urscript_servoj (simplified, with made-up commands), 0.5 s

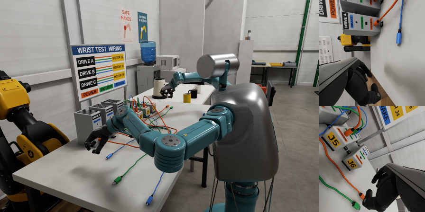R joints 132 64 -107 111 54 -82 51, 602 -394 118, 6 -39 -92, 98 -13 13, 12, tips 18 28 107, 17 66 108, 6 44 74. L joints 97 75 -72 111 41 -73 7, 606 474 98, 20 67 -71, -95 30 1, 12, tips 17 -28 107, 17 -66 108, 6 -43 74. Torso joints 142. Base. Camera 34 1038 530, 39 -87 -30, -92 -40 -2
right: servoj([2.3111, 1.1113, -1.8711, 1.9457, 0.9442, -1.4269, 0.8862])
right: rq_move(223)
right: set_thumb([0.018, 0.028, 0.107])
right: set_index([0.017, 0.066, 0.108])
right: set_middle([0.006, 0.044, 0.074])
left: servoj([1.6932, 1.3059, -1.2628, 1.9445, 0.7182, -1.2684, 0.1308])
left: rq_move(223)
left: set_thumb([0.017, -0.028, 0.107])
left: set_index([0.017, -0.066, 0.108])
left: set_middle([0.006, -0.043, 0.074])
set_torso([0.142])
set_base([0.000, 0.000, 0.0000])

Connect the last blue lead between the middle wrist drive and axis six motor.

right: servoj([2.2531, 1.0617, -2.0298, 1.9969, 0.7332, -1.4759, 0.7684])
right: set_middle([0.006, 0.044, 0.073])
left: servoj([1.6195, 1.2837, -1.2944, 1.8595, 0.5666, -1.4000, 0.3532])
left: set_thumb([0.017, -0.027, 0.107])
